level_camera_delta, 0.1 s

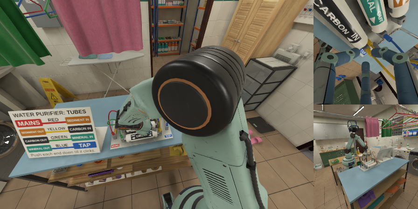R -33 568 342, 39 85 35, 66 -52 54, 26, tips 0 -22 147, 18 11 146, -18 10 147. Base. Head -12 46. Camera 687, 0 72 70, 100 0 0

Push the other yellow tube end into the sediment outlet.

R491502511501517495499t500499499i500500500m500500500 B500500500
